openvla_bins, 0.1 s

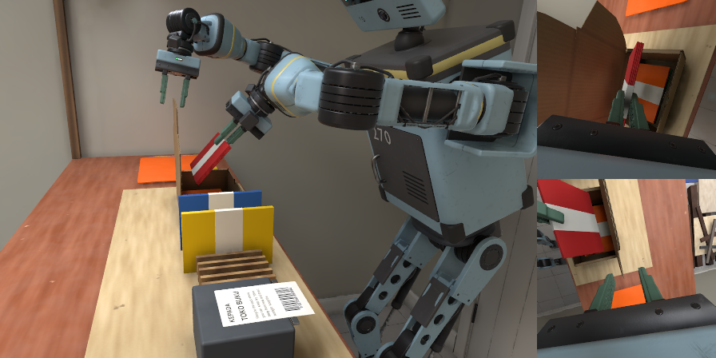R -255 -207 1055, -14 99 1, -94 -13 -31, 41. L -115 -91 981, -71 65 28, 70 60 39, 9. Base. Camera 385, 3 -96 -29

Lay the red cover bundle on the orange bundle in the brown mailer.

128 128 128 128 128 128 94 123 138 129 128 128 128 1 128 128 128
